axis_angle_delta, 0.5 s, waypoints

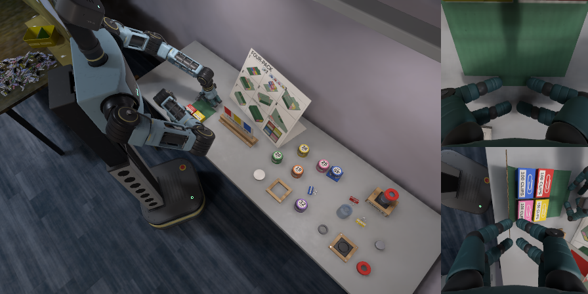R 255 30 101, 24 10 -97, 89 39 25, 4, tips 19 -10 128, 19 10 129, -19 10 129, -19 -10 128. L 438 157 -7, 4 1 -100, -40 92 -1, 31, tips 19 23 108, 19 -23 109, -19 -12 103, -19 11 103. Base. Camera 252 -810 1233, 10 48 -87, 94 -33 -8

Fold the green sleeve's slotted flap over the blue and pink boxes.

right position: -3.4 -1.3 -3.4; rotation: 0.40 -0.92 -0.01 16.7; gripper: 1.9; thumb: 0.0 -0.7 0.3; index: 0.0 0.8 0.2; middle: 0.0 0.7 0.3; ring: 0.0 -0.7 0.3
left position: -0.1 0.1 -0.2; rotation: 0.54 -0.45 -0.71 0.8; gripper: 1.5; thumb: 0.0 -1.0 -0.5; index: 0.0 1.4 -0.7; middle: 0.0 0.0 0.0; ring: 0.0 0.0 0.0
base: 0.0 0.0 0.0
